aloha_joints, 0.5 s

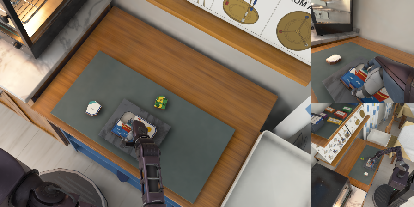R joints 43 74 -60 115 92 -35 21, 430 -184 66, -17 52 -84, 95 31 0, 35, tips 12 8 105, 13 72 106, 6 38 53, -9 36 47, -18 35 42. Torso joints 659. Base. Camera 115 -467 1402, 33 17 -93, 53 -85 3
[0.754, 1.295, -1.054, 2.004, 1.609, -0.618, 0.364, 0.43, 0.012, 0.008, 0.105, 0.013, 0.072, 0.106, 0.006, 0.038, 0.053, -0.009, 0.036, 0.047, -0.018, 0.035, 0.042, 0.659, 0.000, 0.000, 0.000]

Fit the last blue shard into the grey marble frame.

[0.741, 1.285, -1.067, 2.009, 1.550, -0.603, 0.393, 0.24, 0.014, 0.023, 0.104, 0.014, 0.058, 0.105, 0.006, 0.037, 0.053, -0.009, 0.036, 0.046, -0.018, 0.035, 0.042, 0.659, 0.000, 0.000, 0.000]
